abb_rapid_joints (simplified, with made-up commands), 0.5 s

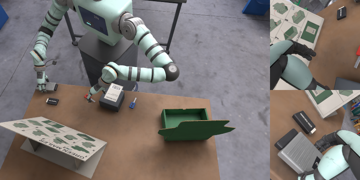R joints 31 31 -31 109 55 -87 43, 484 -113 29, 0 -1 -100, 87 50 0, 52, tips 13 6 105, 18 71 105, 4 71 105. L joints 26 77 -27 137 75 -75 60, 395 238 136, -1 0 -100, -91 42 1, 78, tips 13 6 104, 18 -85 105, 3 -85 105. Torso joints 251. Base. Camera 709 649 1023, -45 -25 -86, -55 83 4
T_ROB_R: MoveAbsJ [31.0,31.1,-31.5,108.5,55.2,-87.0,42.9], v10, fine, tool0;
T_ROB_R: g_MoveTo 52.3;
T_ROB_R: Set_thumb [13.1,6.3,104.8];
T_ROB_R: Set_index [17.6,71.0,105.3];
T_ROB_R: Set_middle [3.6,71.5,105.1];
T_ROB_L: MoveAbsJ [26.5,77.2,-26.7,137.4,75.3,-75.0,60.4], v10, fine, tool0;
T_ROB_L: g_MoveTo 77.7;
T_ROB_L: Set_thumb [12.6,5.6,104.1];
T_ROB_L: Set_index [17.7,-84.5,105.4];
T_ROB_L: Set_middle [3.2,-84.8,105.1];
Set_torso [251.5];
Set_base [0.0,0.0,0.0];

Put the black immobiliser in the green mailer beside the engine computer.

T_ROB_R: MoveAbsJ [34.9,36.1,-26.3,119.2,67.0,-103.4,57.7], v200, fine, tool0;
T_ROB_R: g_MoveTo 37.8;
T_ROB_R: Set_thumb [13.9,31.9,100.9];
T_ROB_R: Set_index [16.9,55.2,103.6];
T_ROB_R: Set_middle [3.5,61.4,103.6];
T_ROB_L: MoveAbsJ [34.4,67.4,-34.6,135.8,70.7,-87.3,74.3], v80, fine, tool0;
T_ROB_L: g_MoveTo 77.6;
T_ROB_L: Set_index [17.7,-84.6,105.3];
T_ROB_L: Set_middle [3.2,-84.8,105.0];
Set_base [0.1,-0.1,0.0];
